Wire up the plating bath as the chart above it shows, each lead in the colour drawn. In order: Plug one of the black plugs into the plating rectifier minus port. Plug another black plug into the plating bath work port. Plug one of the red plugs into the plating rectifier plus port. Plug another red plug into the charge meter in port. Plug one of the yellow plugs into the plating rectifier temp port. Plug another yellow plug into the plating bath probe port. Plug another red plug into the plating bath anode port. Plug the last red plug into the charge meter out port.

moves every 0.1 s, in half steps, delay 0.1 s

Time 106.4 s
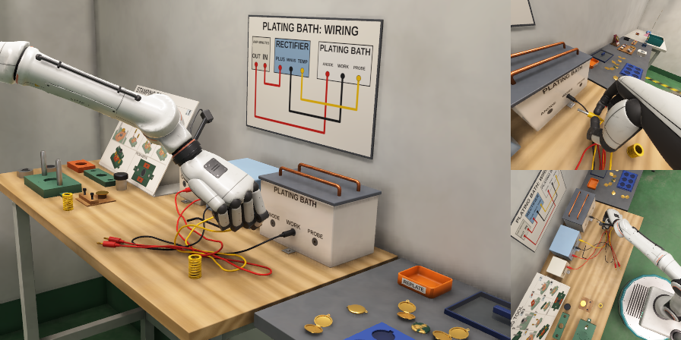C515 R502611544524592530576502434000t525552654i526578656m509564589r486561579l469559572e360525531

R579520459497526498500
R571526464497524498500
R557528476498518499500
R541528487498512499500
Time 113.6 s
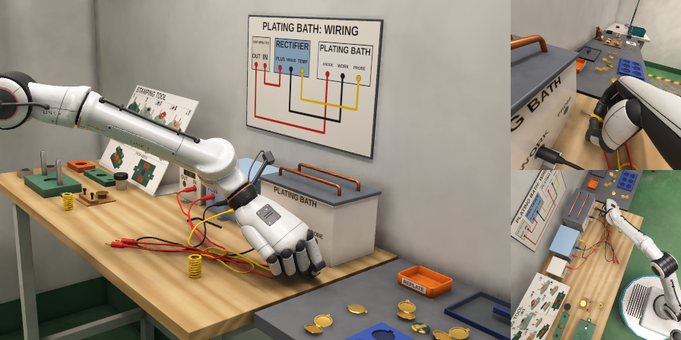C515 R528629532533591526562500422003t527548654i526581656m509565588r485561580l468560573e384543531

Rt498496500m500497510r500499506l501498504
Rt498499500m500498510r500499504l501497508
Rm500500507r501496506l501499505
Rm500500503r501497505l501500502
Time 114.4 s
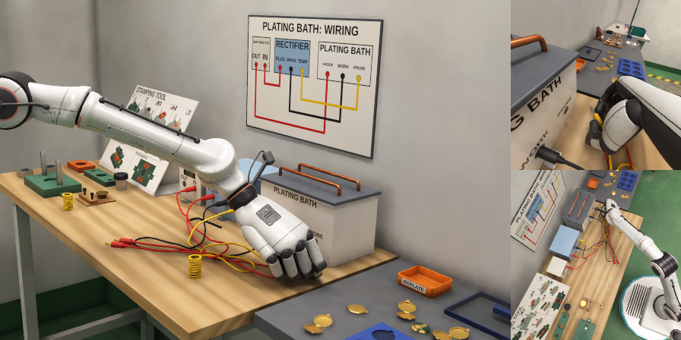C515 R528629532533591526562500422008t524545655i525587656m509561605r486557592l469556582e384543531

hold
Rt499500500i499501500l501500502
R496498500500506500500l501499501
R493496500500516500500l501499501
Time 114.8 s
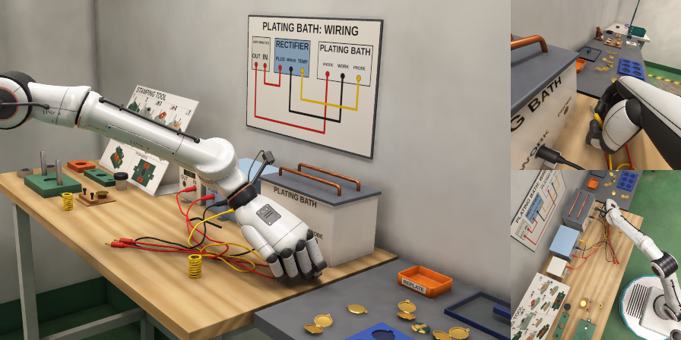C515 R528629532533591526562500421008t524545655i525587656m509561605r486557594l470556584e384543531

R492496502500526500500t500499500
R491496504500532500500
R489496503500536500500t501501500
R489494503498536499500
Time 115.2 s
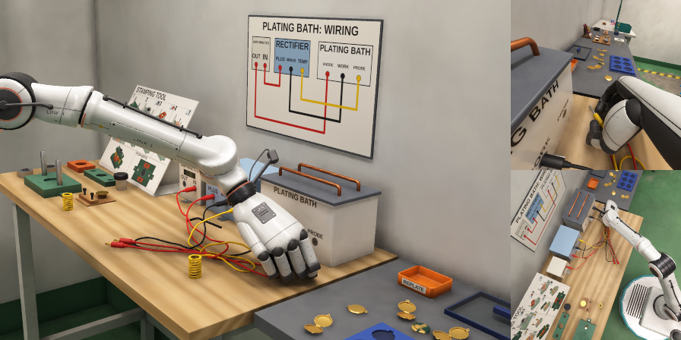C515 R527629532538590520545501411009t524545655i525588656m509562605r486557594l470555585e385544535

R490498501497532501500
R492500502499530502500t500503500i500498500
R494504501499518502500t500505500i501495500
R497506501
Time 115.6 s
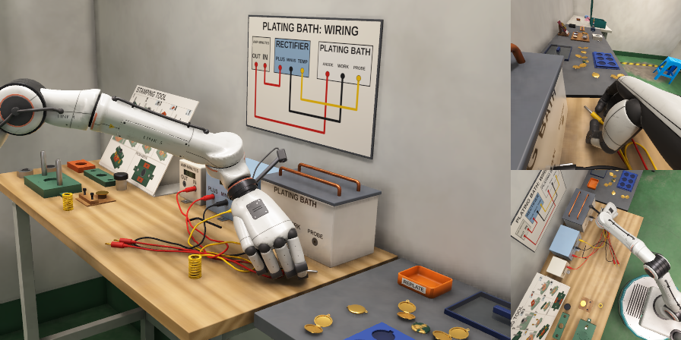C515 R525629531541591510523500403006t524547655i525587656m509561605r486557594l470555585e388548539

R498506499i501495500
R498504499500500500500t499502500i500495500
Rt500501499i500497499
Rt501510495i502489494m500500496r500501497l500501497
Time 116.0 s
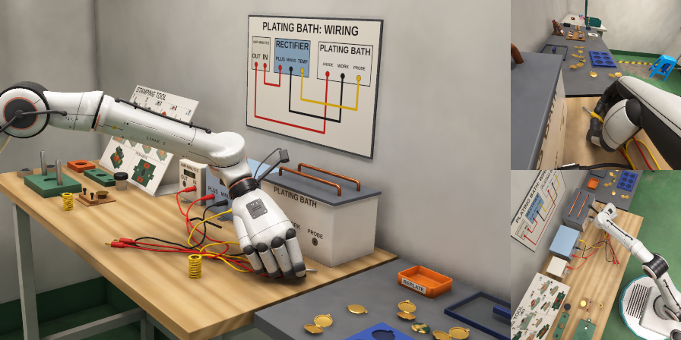C515 R525629532541591509522500402000t525550654i526582657m509561605r486557594l470555585e388548539

Rt502519490i504482489m500499495r500500496l501500496
R498500499t502521489i504481488m500500495r500500496l501501496
Rt503522490i502480488m500500495r500500496l501501496
Rm500500495r500500496
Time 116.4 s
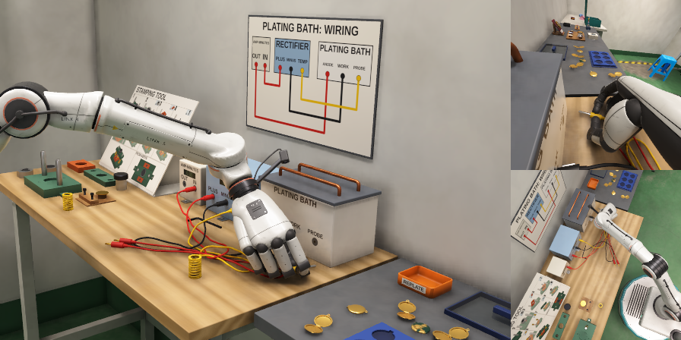C515 R525629532541591509522500402000t524553653i529579655m509561600r486557590l470556580e388549539

Ri503479488m500500496r500500496l500501497
Rm500500496r500501496l500501497
Rt505521489m500500496r499501496l500501497
Rm500500496r499501496l500501497
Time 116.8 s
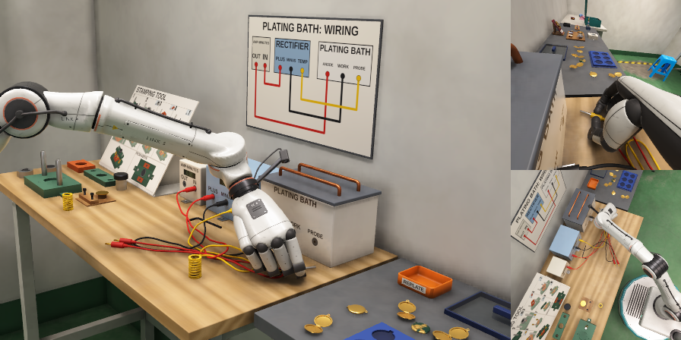C515 R525629531541591509522500402000t524553653i527579656m509561594r486557584l470558576e388549539

hold
R498500499m500502498r500502498l500501498
R497494498
R495488497500496500500
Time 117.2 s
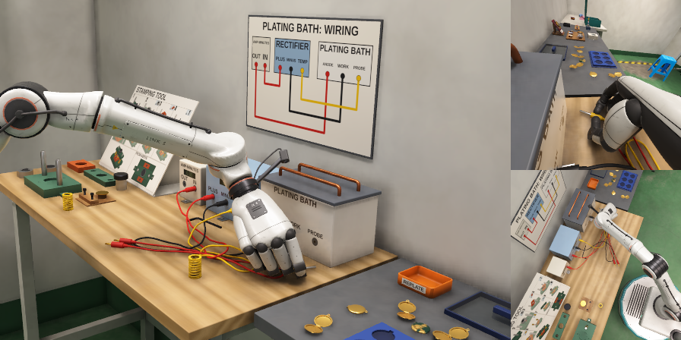C515 R525629531541591509522500402000t524553653i527579656m509562590r486559581l469559573e388548539

R493476493499490502500t504520489i503481488m500501499r499502498l500500499
R490464494498484503500t504516492i502484491m500501497l500501498
R488458497500476504500t504512495i502488494r500501497l500501498
R487458502500470504500t504510496i502490495m500501498r500502498
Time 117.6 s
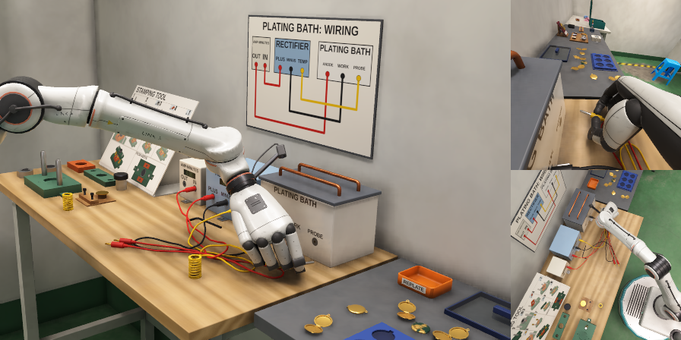C515 R524624531538592512531499405000t524553653i526579656m509564588r485561579l468560572e384543536

R489466507498466503500t503513494i502488493m500500501r500501499l501500500
R492476516499466502500t503515492i502485491r500501501
R499488521502472501500t504518491i504483490l501499501
R504496521502480501500t504520489i504481488
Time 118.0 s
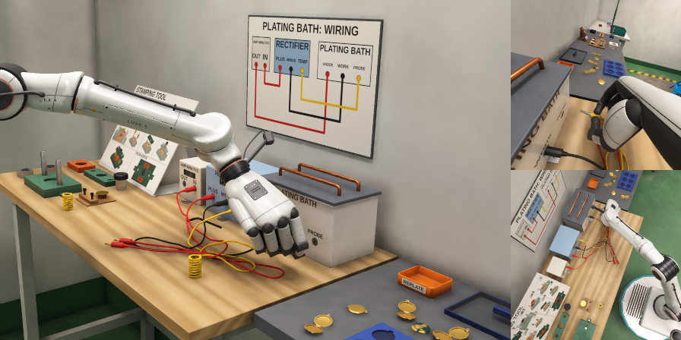C515 R522618533532593520553500415000t524553654i526579656m509564588r486562579l469560571e379538534

R504504517500486500500t505522488i505479487
R502504508t504518490i504482489r499500499
R501502503501498498500t504514493i503486492
Rt503510495i502490494m500501499l500501499
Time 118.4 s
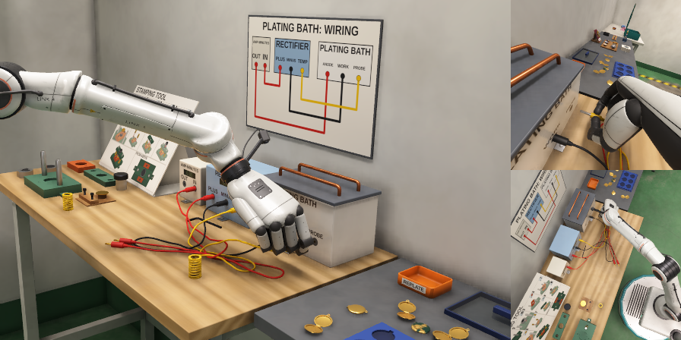C515 R523619537530593522560500420000t524553654i526579656m509564588r486562579l469559572e380539534

Rt503509496i502491495m500500499l500501500
hold
R499498502m500500501l501499501
R506498506499496502500
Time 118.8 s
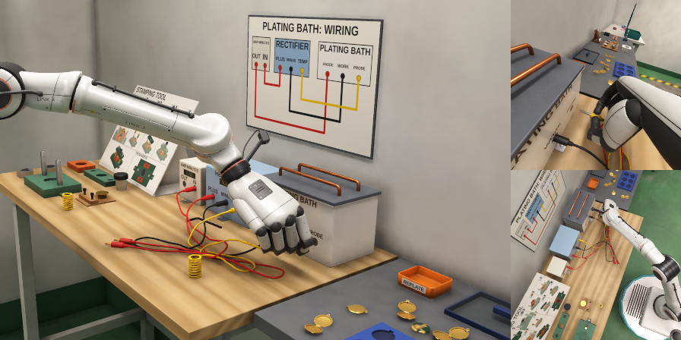C515 R523619537530593523560500420000t525553654i526579656m509564587r485562578l468560571e380539534

R514498511499492502500
R516496512499494502500
R512496512
R508496510
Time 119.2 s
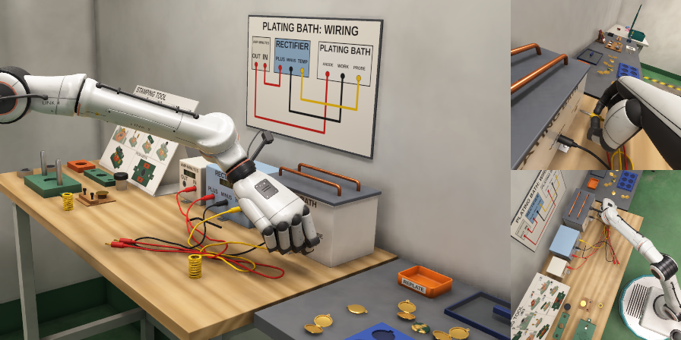C515 R526619539528593523563500423000t525553654i526579656m509565589r485562579l468559572e383542534

R507498507
R506498506
R506498506
hold
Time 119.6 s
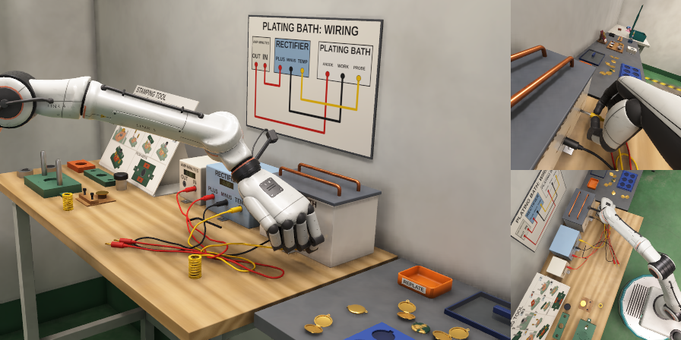C515 R528620540528593523563500423000t525553654i526579656m509565589r485562579l468559572e384543535

hold
R497496501
hold
hold
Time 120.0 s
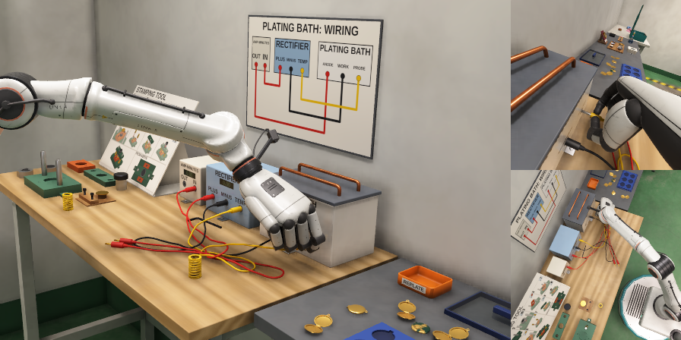C515 R528620541528593523563500423000t525553654i526579656m509565589r485562579l468559572e384543535

R501498503
R504498505
R509498508
R511496509
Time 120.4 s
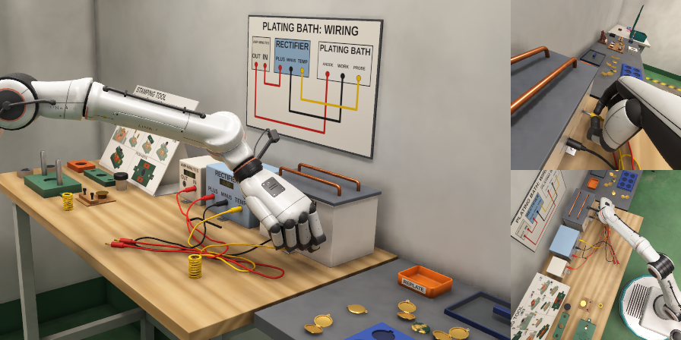C515 R529620541528593523563500423000t525553654i526579656m509565589r485562579l468559572e385545536

R508498510
R506498509t503512495i502489493m500499500r500500501
R504498505t503514494i502486492
Rt504516492i503484490
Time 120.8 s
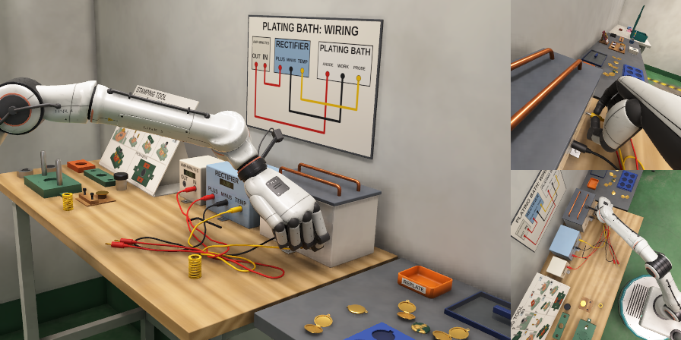C515 R531620543528593523563500423000t525553654i526579656m509564589r485561579l468559572e387547536

Rt504519491i504482489
Rt505521489i505480487
Rt505522488i505479486
R502496504t505524488i505478486
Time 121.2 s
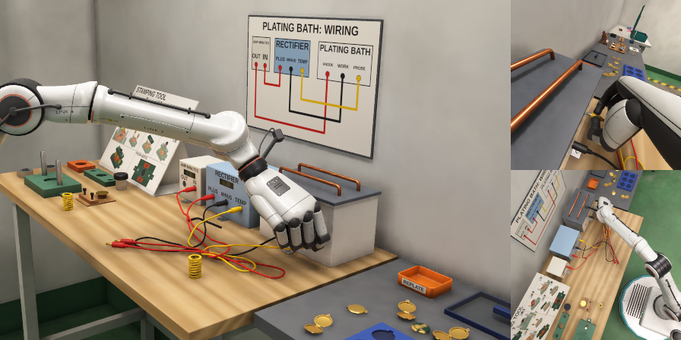C515 R531620543528593523563500423000t525553654i526579656m509564589r485561580l468559572e387547536

R506496506t504518491i504483490
R503498507t501506497i501494497
R498498503t501499500i500501500
R494498499t501498500
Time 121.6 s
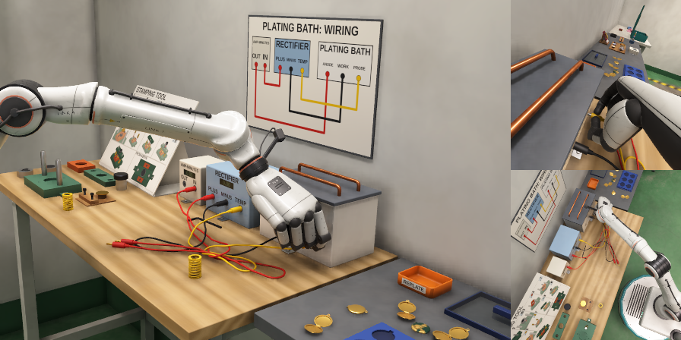C515 R531619543528593523563500423000t524553654i526580656m509564589r485561580l468559572e387547536

R486500492t501498500i500502500
R475502483t500497500i500502500
R471500478t500504499i501496498m500498516r500496514l502496512
R477498481t501512496i502489495m500498513r500496510l502497509
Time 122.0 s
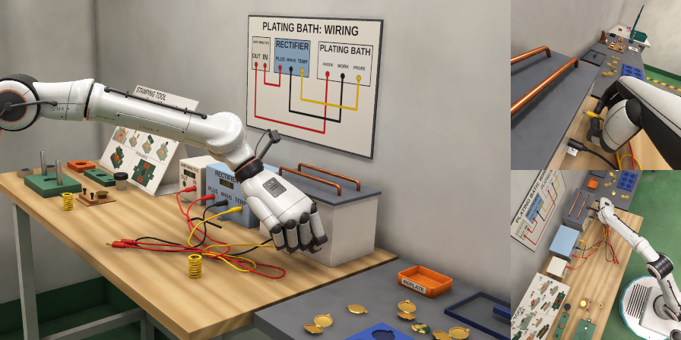C515 R528620540528593523563500423000t525551654i526581656m509562592r486560583l469558575e384543535

R482498487t502516494i503485493m500500504r500499503l501500503
R490498494t501515493i502486493m500500495l501501496
R497498498t501512494i502489494r500501496
Rt501515493i503486492m500500496r500501496l500501497
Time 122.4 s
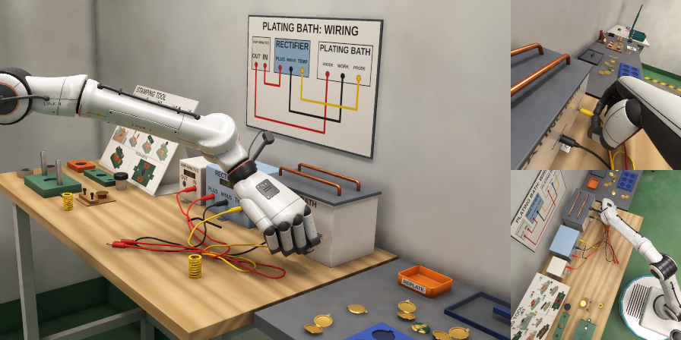C515 R526620539528593523563500423000t526556653i526577655m509562596r486559586l470557577e382541534

R498498499t502517491i504484490m500500496r500501496l500501497
R501494503t502520489i502480488m500500496r500501496l500501497
R502492504t502519490m500501496r500501496l500501497
R503494502t503517491i504483490
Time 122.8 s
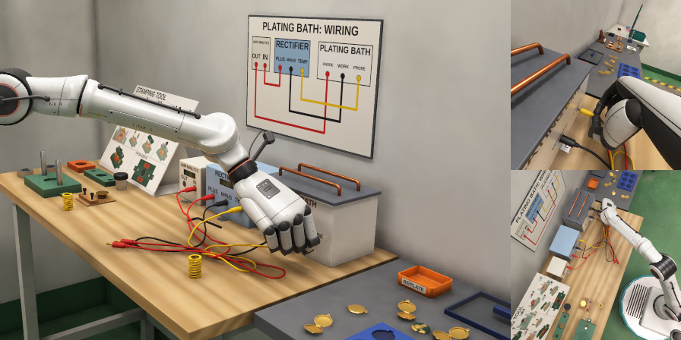C515 R526620539527593523563500423000t524557653i526576656m509562591r486560581l469558573e383541534

R507494507t503518490i504482489m500502498r499502498l500501499
R512496512t503521489i504480488
R517496515t504523487i505478486
R520496517
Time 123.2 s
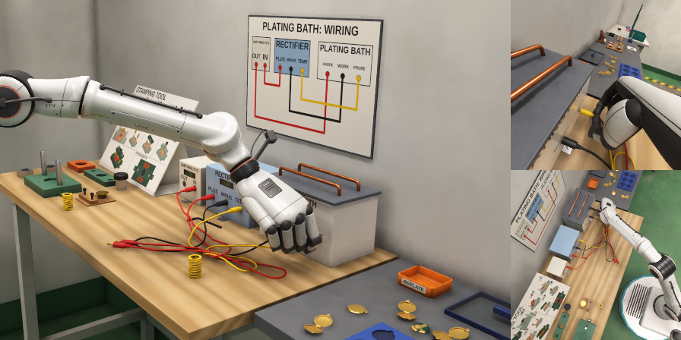C515 R527620540528593523563500422000t524557654i526576656m509564589r485561579l469559572e384543535

R519498519i505477485
R519498519t505524486
R519500519
hold
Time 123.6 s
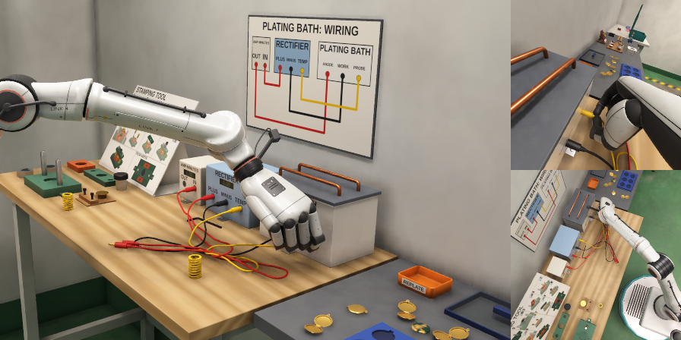C515 R528619541528593523562500422000t521557654i526576657m509564589r485561579l469559572e386545535

hold
R510500511t507523488i505479486
R501500506t506518490i504482489m500500499r500501499l500500499
R496500500t505514493i503486492m500501499l500501499
R489500495t505512494i502488493l500500499
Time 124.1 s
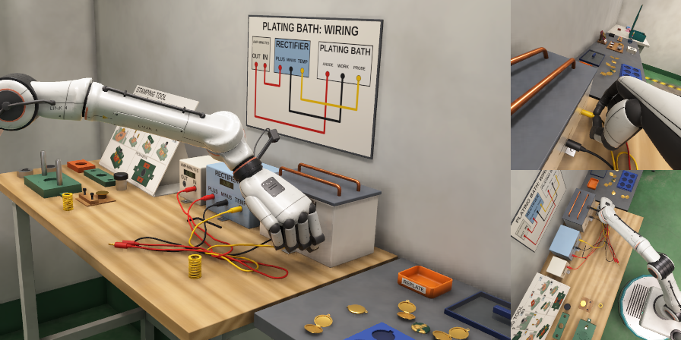C515 R528619541528593523563500422000t521557654i526576657m510564588r485562579l468559572e385543535

R489500495t504506496i501494495m500499503r500499502l501499502
R490498494t502502499i500498498m500497510r500498504l501498504
R488496493t501492500i499508500m499499511r500496512l502495509
R485494491t500485501i498515500m499499512r500498507l501498507
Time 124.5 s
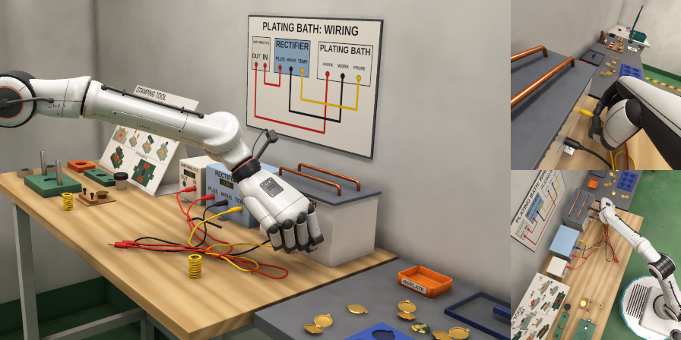C515 R527620540528593523563500423000t525557654i526576656m510562595r486560582l469558574e383542535

R486492489t499484501i498515501r500499504l501499505
R487490490t500492500i499507500m500499505r500500503l501500502
R491494495t500499500m500500503l501500502
Ri500499500r500500503l501500503
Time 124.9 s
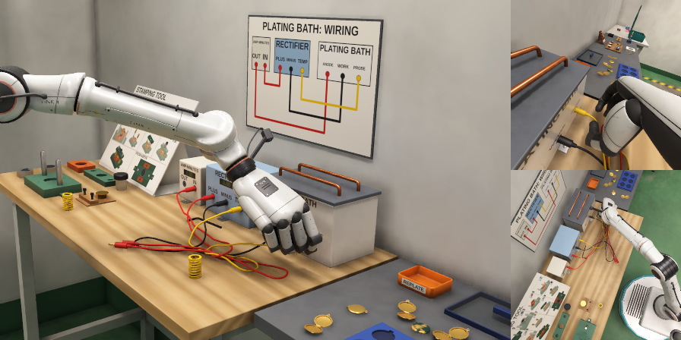C515 R524618538528593523563500423014t524541655i524591656m509561604r486558590l470555581e381540534

Rr500500503
Rl500500502
R497496501t500497500i500502500r500499502
R496490500500498500500t499494500i499505500
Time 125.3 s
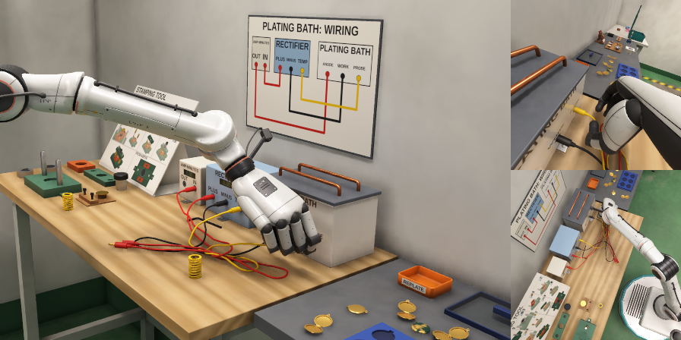C515 R524618538528593523563500423013t524542655i525592657m509561606r486558594l469556584e381540534

R493482500500496500500
R486474501499488502500t500497500
R479470504498480503500
R471470506495474504500
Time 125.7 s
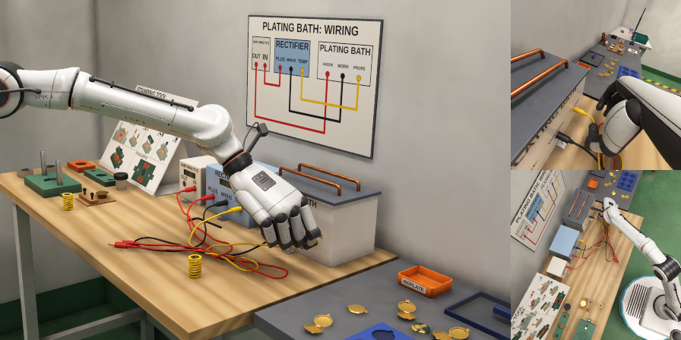C515 R522614538524594524570500428021t524537655i524596657m509562606r486557594l469556584e378537532

R464472506494468506500
R460476508493466507500
R458480507492466509500
R457484509490464508500
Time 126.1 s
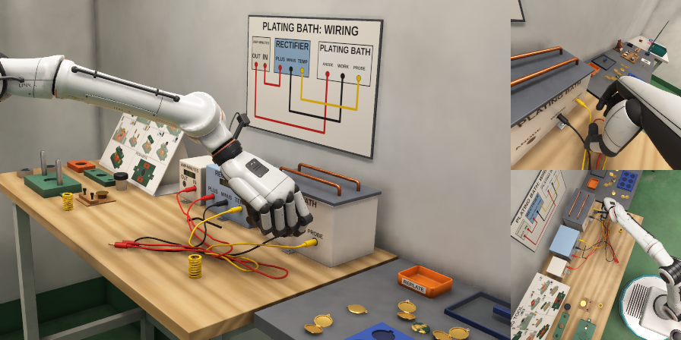C515 R513610540514596523585501447021t524537655i524596657m509562606r486557594l469556584e372532530

R460486508489464507500
R457490509489464507500
R457492509489464507500
R457492509488466504500
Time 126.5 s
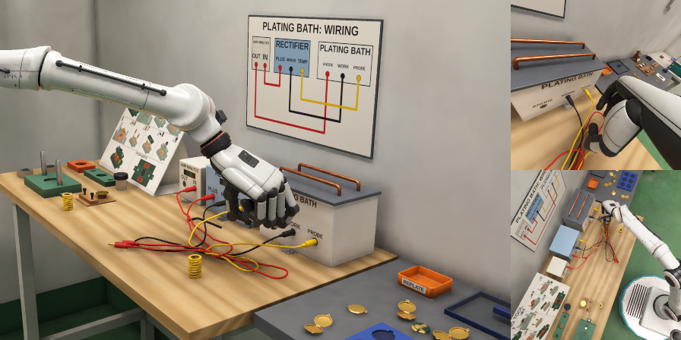C515 R504608541504599516596501472021t524537655i524596657m509562606r486557594l469556584e366528529

R454494509488466504500
R454494509489464503500
R455496508491464504500
R455496508492464502500
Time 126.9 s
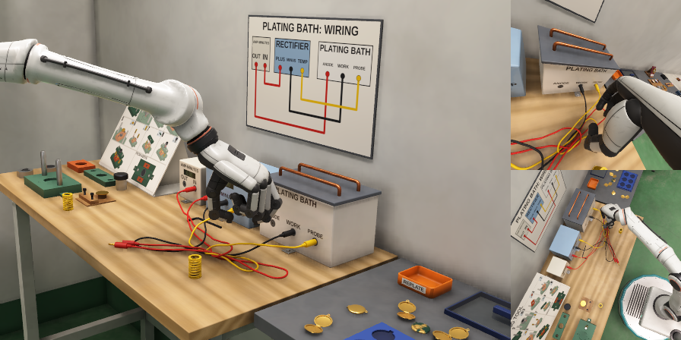C515 R494607543498600507600502499021t524537655i524596657m509562606r486557594l469556584e360524528

R454498509493464500500
R453500511496464500500
R453500511499462502500
R454500509501462503500
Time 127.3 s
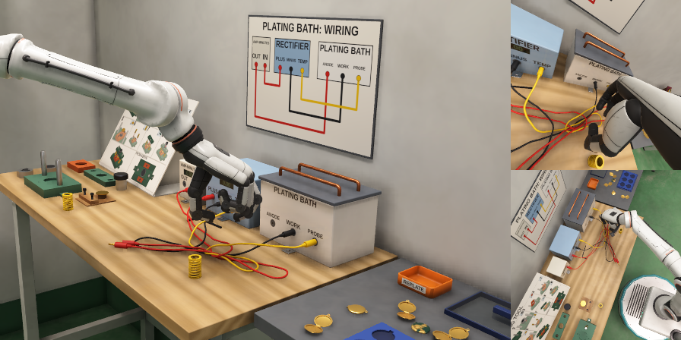C515 R484607545498600501596502527021t524537655i524596657m509562606r486557594l469556584e354522527

R454502509502464501500
R454502509503464502500
R453504511507464504500
R454506509509464508500
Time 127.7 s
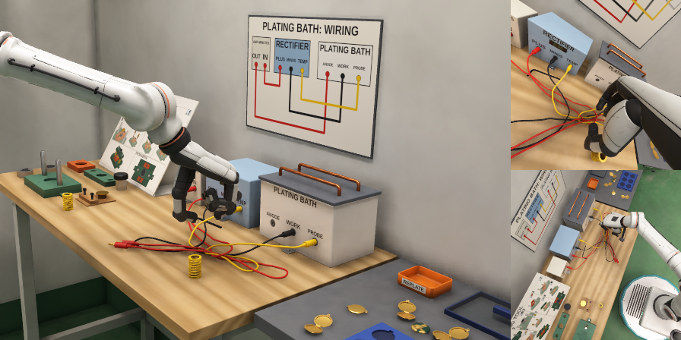C515 R474608548497600502585502552021t524537655i524596657m509562606r486557594l469556584e350520526

R454504509509464508500
R456506511511464509500
R457506509510464511500
R459508510512466512500
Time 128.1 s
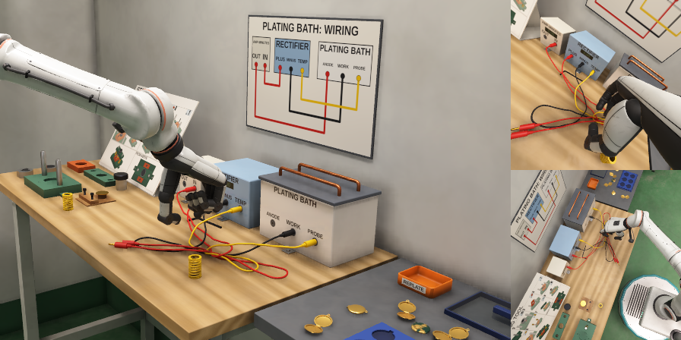C515 R465610550490599506568502574021t524537655i524596657m509562606r486557594l469556584e352521524

R458508512510466513500
R459510510509466515500
R459510510510466518500
R459512510508468517500
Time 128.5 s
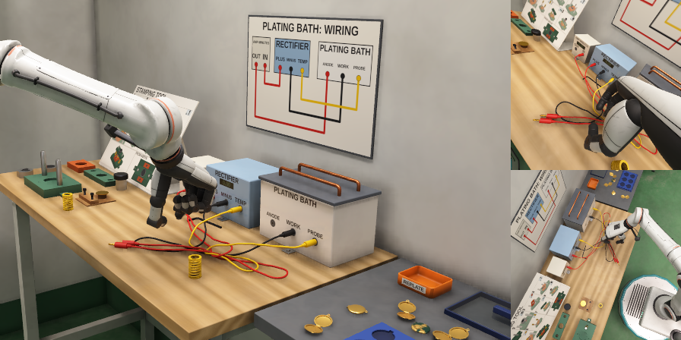C515 R455612553479597509546501589021t524537655i524596657m509562606r486557594l469556584e358524523

R459514510507466519500
R458514512506466518500
R460516511506466518500
R459518510504466517500
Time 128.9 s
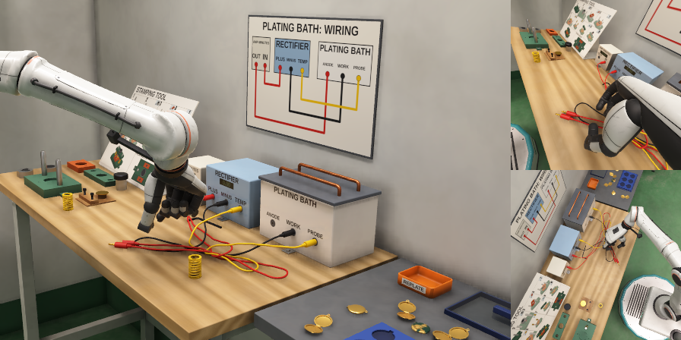C515 R446615555467594507522500598021t524537655i524596657m509562606r486557594l469556584e365527523

R460522511502466515500
R463522510502470513500
R470520507501476510500
R476518504500484507500
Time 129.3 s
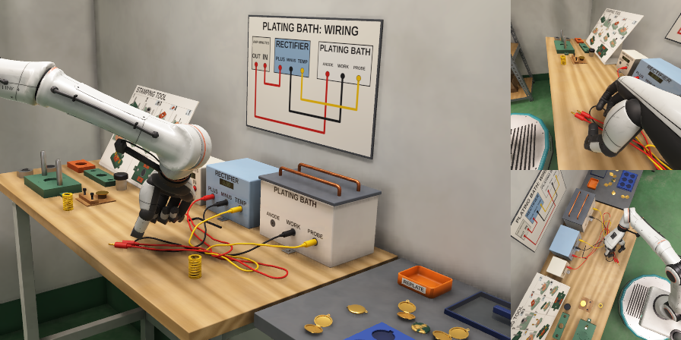C515 R438619557459591500499499600021t524537655i524596657m509562606r486557594l469556584e371531525

R485512505498492503500
R492506502
hold
hold
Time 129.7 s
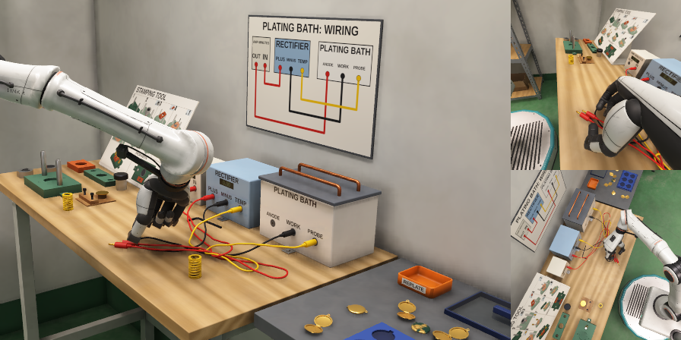C515 R436621557458591498496500600021t524537655i524596657m509562606r486557594l469556584e372531526

hold
R487500499501498498500
R473502498500498496500
R457504497501498491500
R445506497502496489500
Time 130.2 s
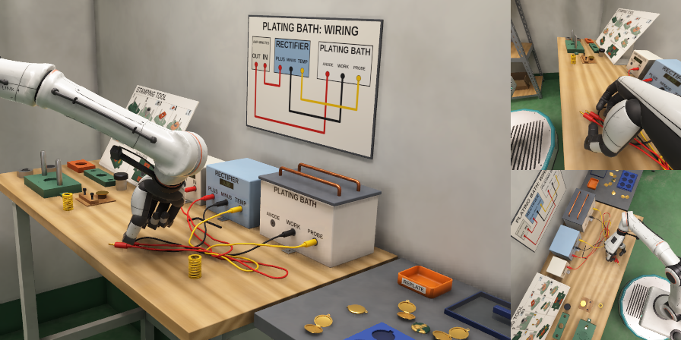C515 R431622557461592498494500600021t524537655i524596657m509562606r486557594l469556584e367528526

R443510498502494489500
R452512498501496491500
R468518499
R482522498
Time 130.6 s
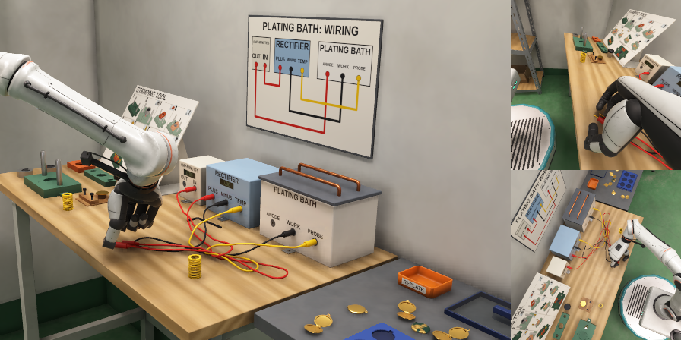C515 R421625556467594497491500600021t524537655i524596657m509562606r486557594l469556584e357523526

R494520499500500500500
R499514497
R503506495
R509500494
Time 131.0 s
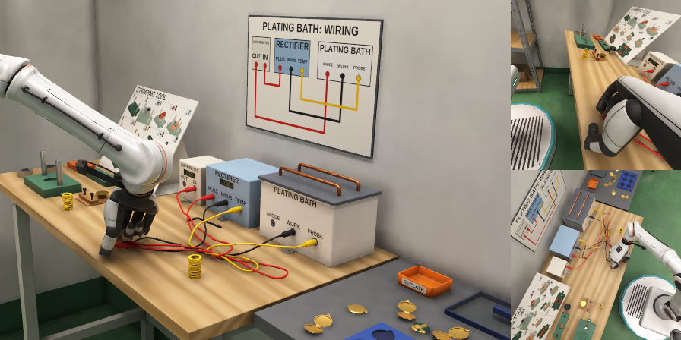C515 R421629556467594497491500600021t524537655i524596657m509562606r486557594l469556584e358523526

R513498494
R514500497
R512500500
R511498505
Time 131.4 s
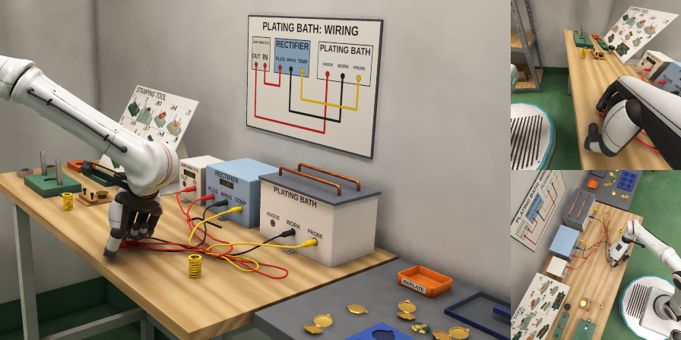C515 R424629555467594498492500600021t524537655i524596657m509562606r486557594l469556584e361525525

R515498509
R520498513
R523500512
R527500510t500505500i500497500
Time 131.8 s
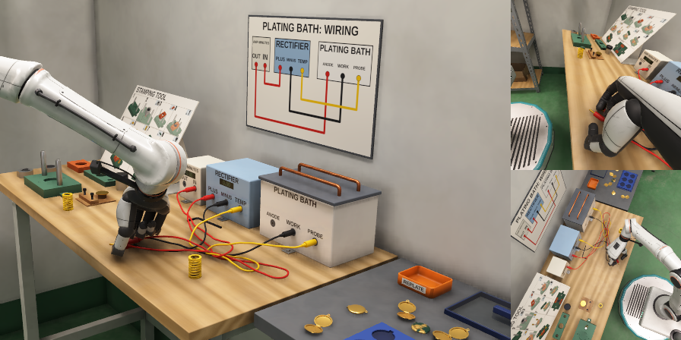C515 R429629558467594497491500600021t524537655i524596656m509562606r486557594l469556584e364527526

R525500508t501507500i501495501
R519502507499504502500
R503502502499510509500t500499499i499500500r500500499
R488502497499516513500t500500499i500499499m500500497r500500497l501500498
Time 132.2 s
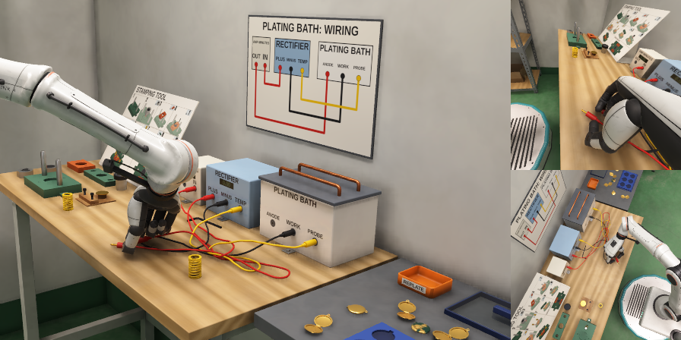C515 R432629559464593498495500600012t525543655i525590656m509562606r486557594l469556584e368529526

R482500496500514512500t500501499i500499499m500499495r500500496l501501496
R485498498499510509500r500500496
R491498499500506504500t500502500i500498500m500500495r500500496l501501496
R497500498m500500495r500500496l500501497
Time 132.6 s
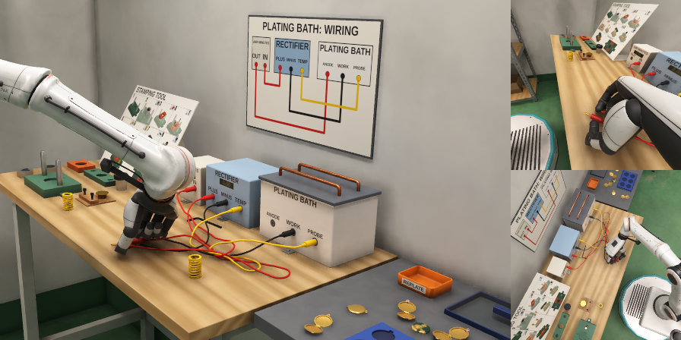C515 R429629559458591501503500600010t525544654i525589655m509561600r486557589l470557580e367529526

Rt500501500r500501496l500501497
Rt500502500i500499500m500501497r500501497l500501497
Rt500499501i500502502m500501509r500500503l501497505
Rl501496505
